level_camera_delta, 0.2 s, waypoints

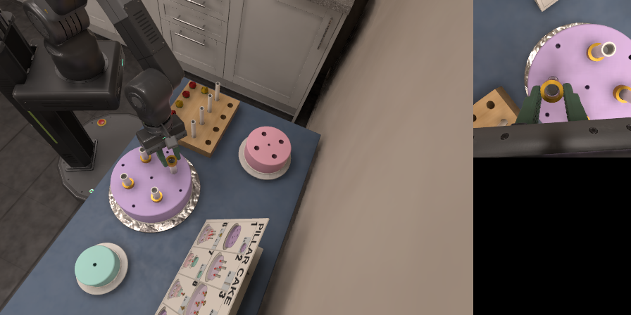R -107 705 364, 14 97 -20, -81 0 -59, 29. Base. Camera 869, 9 88 47, 99 -11 0

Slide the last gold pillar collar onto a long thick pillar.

R500502500500500500491 B500500500
